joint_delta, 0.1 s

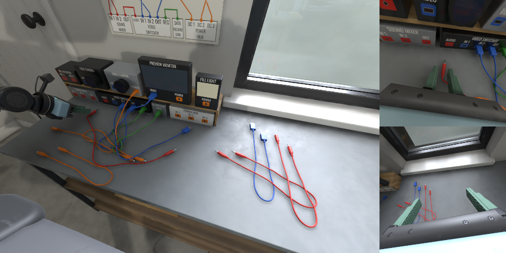R joints 129 80 -63 129 81 -79 42, 505 -343 264, 69 11 -71, 15 -99 -1, 110. L joints 134 90 -113 93 97 -32 -12, 562 571 36, 70 -12 -71, -17 -98 -1, 23. Torso joints 274. Base. Head 17 46. Camera 231 24 430, 67 21 -72, 29 -96 0

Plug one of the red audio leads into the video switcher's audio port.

L498500499502498503502500 B500500500
